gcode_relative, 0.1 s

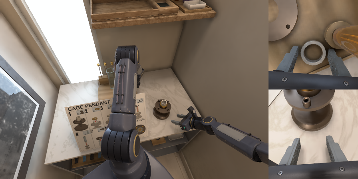R 460 210 791, -8 70 -71, 99 11 0, 50. L 382 598 754, -12 17 -98, 81 59 0, 58. Base. Head 54 50. Camera 19 65 1541, 38 52 -77, 81 -59 0

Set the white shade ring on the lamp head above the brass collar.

T2 G91 G1 X1.0 Y-0.4 Z0.7
